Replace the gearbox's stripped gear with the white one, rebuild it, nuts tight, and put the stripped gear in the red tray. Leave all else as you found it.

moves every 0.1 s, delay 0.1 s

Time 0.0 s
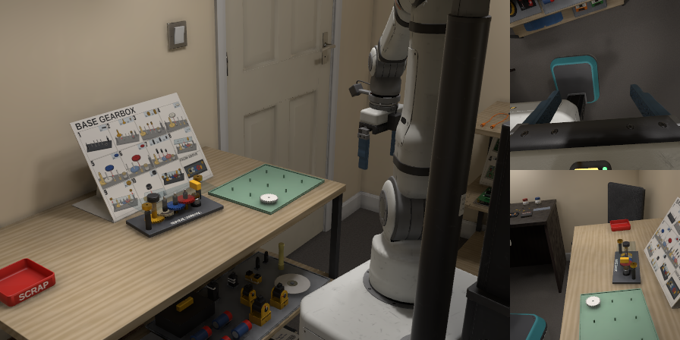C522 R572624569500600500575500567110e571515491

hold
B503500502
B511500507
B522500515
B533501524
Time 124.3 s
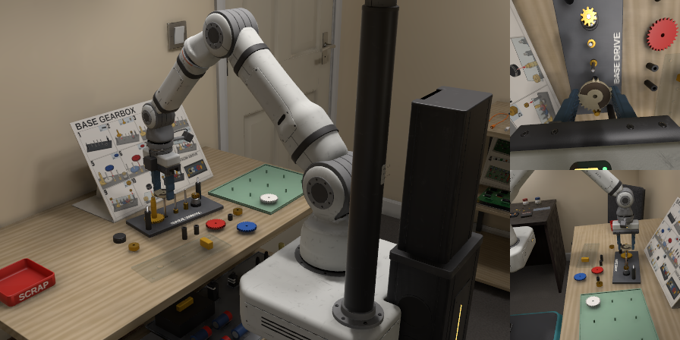C522 R436666620500600500568500427050e487549569

R488476487
R476485473
R467496463
R464504459
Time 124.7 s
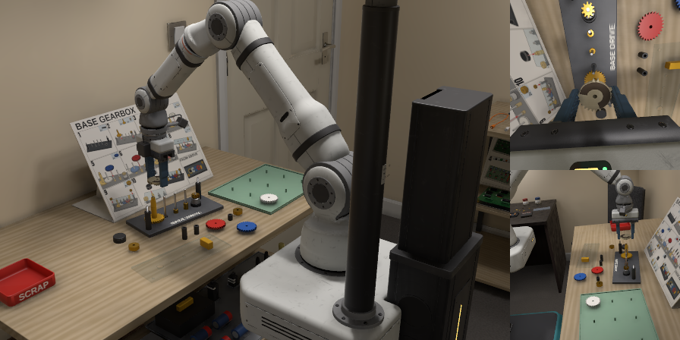C522 R432656615500600500568500427050e488544563

R462508457
R462509457
R462509457
R462509457
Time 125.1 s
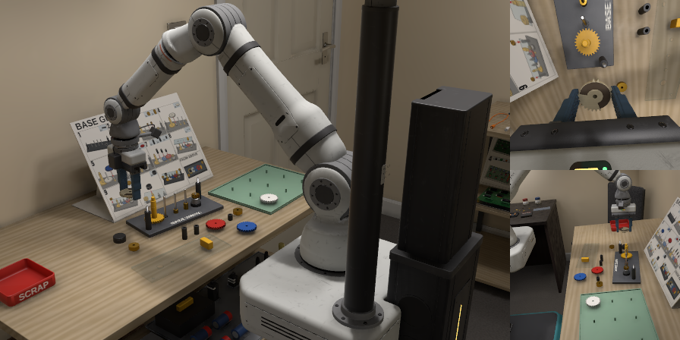C522 R416659597500600500568500427050e479546556

R462508457
R462508457
R462508458
R462509457
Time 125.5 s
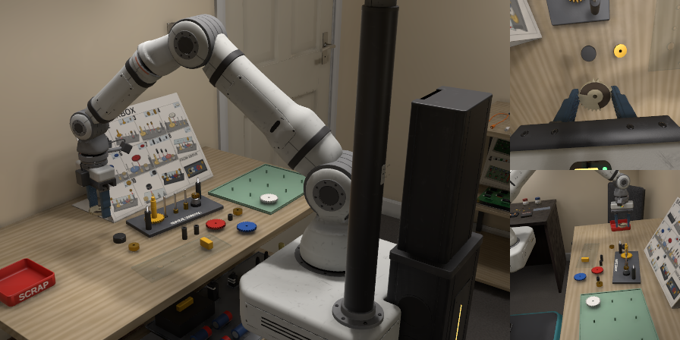C522 R400662579500600500568500427050e470551547

R462509457
R462508457
R462508457
R462509457
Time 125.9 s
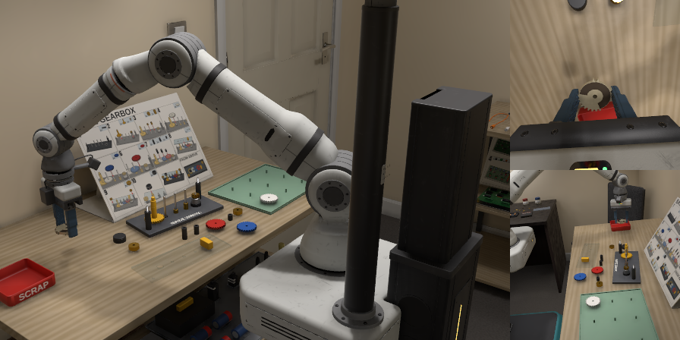C522 R384666561500600500568500427050e460559539

R462509458
R464508459
R471506467
R480504477
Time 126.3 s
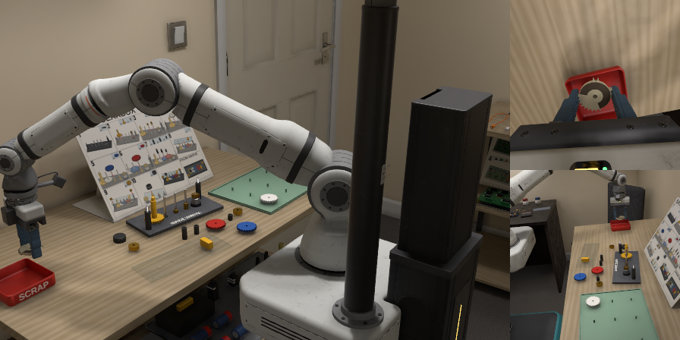C522 R369669544500600500568500427050e451571530

R490502489
hold
hold
hold
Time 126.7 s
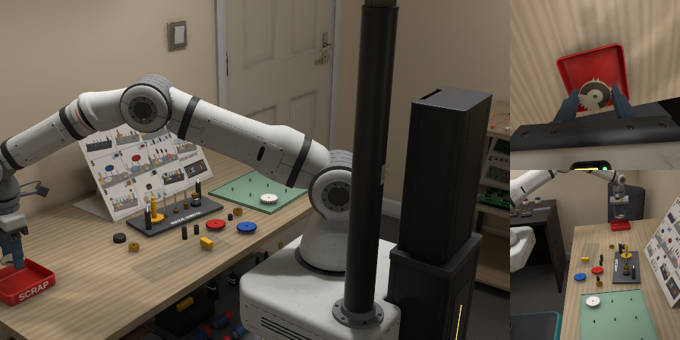C522 R363671537500600500568500427050e449576527

hold
R501510500
R501521499
R501531499
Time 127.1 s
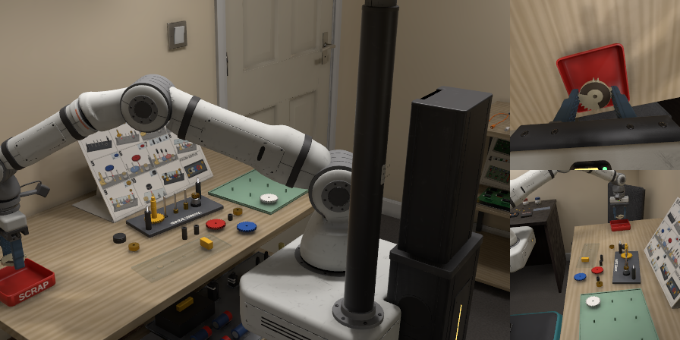C522 R363672537500600500568500427050e448577527

R500533499
R501526500
R500515500
R500505500
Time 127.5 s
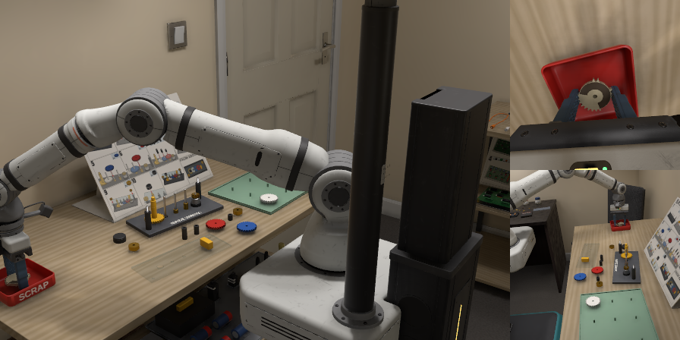C522 R364685537500600500568500427050e446584527

hold
hold
R500503500501500500510
hold
